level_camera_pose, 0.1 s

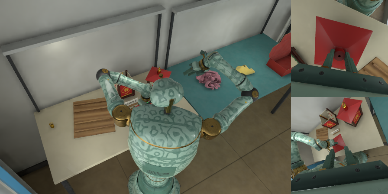R 293 974 1016, -54 80 26, 82 45 35, 30. L 41 1304 984, 0 100 0, -81 0 -59, 31. Base. Camera 1445, 2 77 64, 100 -3 0
R573744504446580526582545535030 L510826496500600500419500441031 B500500500

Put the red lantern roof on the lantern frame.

R573744504446580526582544535030 L510826496500600500419500441021
